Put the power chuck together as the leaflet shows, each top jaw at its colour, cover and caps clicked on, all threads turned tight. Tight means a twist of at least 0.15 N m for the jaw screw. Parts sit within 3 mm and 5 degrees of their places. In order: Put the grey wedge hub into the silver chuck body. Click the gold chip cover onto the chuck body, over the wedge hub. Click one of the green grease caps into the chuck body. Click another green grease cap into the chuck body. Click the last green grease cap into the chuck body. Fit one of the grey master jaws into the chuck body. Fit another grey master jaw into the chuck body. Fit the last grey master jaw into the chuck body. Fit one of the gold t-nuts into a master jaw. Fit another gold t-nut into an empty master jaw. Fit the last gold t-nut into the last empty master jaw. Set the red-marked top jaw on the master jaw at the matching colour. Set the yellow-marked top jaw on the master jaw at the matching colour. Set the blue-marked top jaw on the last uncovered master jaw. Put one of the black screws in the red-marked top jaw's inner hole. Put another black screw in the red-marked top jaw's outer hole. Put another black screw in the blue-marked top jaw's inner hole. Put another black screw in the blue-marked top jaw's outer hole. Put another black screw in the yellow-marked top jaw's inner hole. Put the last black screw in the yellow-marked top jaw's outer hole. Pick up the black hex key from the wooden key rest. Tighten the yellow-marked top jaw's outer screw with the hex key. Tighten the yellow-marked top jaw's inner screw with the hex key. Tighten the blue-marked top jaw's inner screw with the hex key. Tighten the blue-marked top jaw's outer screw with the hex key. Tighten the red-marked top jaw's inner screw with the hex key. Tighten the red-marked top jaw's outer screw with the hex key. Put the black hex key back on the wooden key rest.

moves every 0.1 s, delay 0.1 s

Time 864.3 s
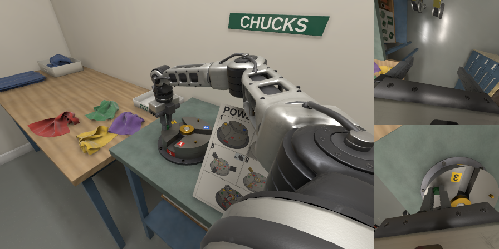C535 R479606392500600501572499569015e535536349 L410515238500600500440500420110e417480169 E447536

R500507500
R501509500
R501511500
R501514500
R501516500
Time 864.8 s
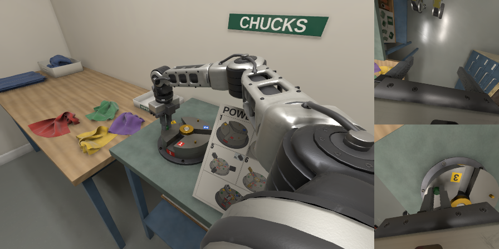C535 R479606392499600502572499569015e535536349 L410515238500600500440500420110e417480170 E447536

R501517500
R501518500
R501518500
R500502501
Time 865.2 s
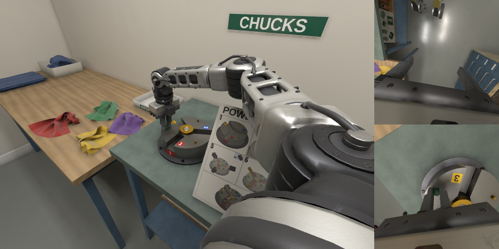C535 R479607393499600501572500569015e535537350 L410515238500600500440500420110e417480170 E447536

R501502501
hold
hold
hold
